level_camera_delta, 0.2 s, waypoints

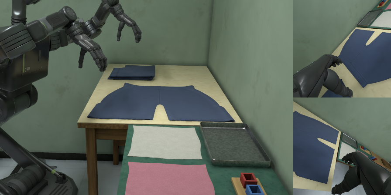R -219 338 1316, 0 100 0, 96 0 -29, 90, tips 15 -6 124, 21 99 126, 4 100 125, -12 100 122, -28 100 105. L -93 292 1729, 0 100 0, -96 0 29, 90, tips 15 6 124, 21 -99 125, 4 -100 125, -12 -100 122, -28 -100 105. Base. Camera 559, 1 34 94, 100 -2 0

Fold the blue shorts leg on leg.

R504522499500496500480t500512500i500489500m500488500r500488500l500496502 L504527501500496500480t500488500i500511500m500512500r500512500l500504502
